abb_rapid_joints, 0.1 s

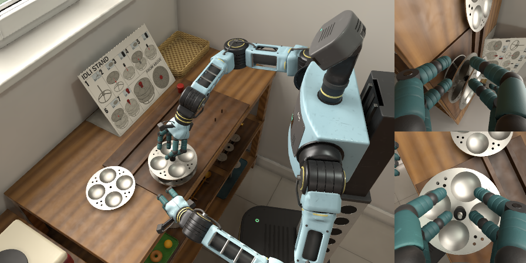R joints 80 23 -84 96 -114 69 -59, 529 33 146, 35 32 -88, 68 -73 1, 36, tips 19 -26 131, 19 26 131, -19 20 129, -19 -20 129. L joints -4 45 -6 115 -105 49 -26, 501 196 94, 57 -63 -53, 47 -28 84, 24, tips 18 20 131, 19 -20 131, -19 -20 131, -19 20 131. Torso joints 685. Base. Camera 304 780 1127, 11 -65 -75, -99 -16 0
T_ROB_R: MoveAbsJ [79.7,23.3,-83.7,96.2,-114.1,68.7,-58.7], vmax, fine, tool0;
T_ROB_R: g_MoveTo 35.8;
T_ROB_R: Set_thumb [18.6,-25.9,131.4];
T_ROB_R: Set_index [18.6,26.1,131.4];
T_ROB_R: Set_middle [-18.6,20.4,128.7];
T_ROB_R: Set_ring [-18.6,-19.6,128.5];
T_ROB_L: MoveAbsJ [-3.7,45.3,-5.8,115.3,-105.1,48.9,-25.7], vmax, fine, tool0;
T_ROB_L: g_MoveTo 23.6;
T_ROB_L: Set_thumb [18.4,19.8,130.6];
T_ROB_L: Set_index [18.6,-20.0,131.2];
T_ROB_L: Set_middle [-18.6,-20.0,130.9];
T_ROB_L: Set_ring [-18.6,20.0,131.4];
Set_torso [684.7];
Set_base [0.0,0.0,0.0];

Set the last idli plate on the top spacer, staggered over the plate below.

T_ROB_R: MoveAbsJ [83.2,23.2,-80.9,96.7,-110.1,72.6,-59.3], vmax, fine, tool0;
T_ROB_R: g_MoveTo 35.5;
T_ROB_R: Set_thumb [18.6,-26.0,131.4];
T_ROB_R: Set_index [18.6,26.2,131.3];
T_ROB_R: Set_middle [-18.6,24.9,131.3];
T_ROB_R: Set_ring [-18.6,-25.6,131.5];
T_ROB_L: MoveAbsJ [16.4,36.6,-18.4,103.0,-122.6,55.1,-9.6], vmax, fine, tool0;
T_ROB_L: g_MoveTo 24.0;
T_ROB_L: Set_thumb [18.4,20.0,130.7];
T_ROB_L: Set_index [18.6,-20.2,131.5];
T_ROB_L: Set_middle [-18.6,-20.3,130.7];
Set_base [0.1,0.0,0.0];
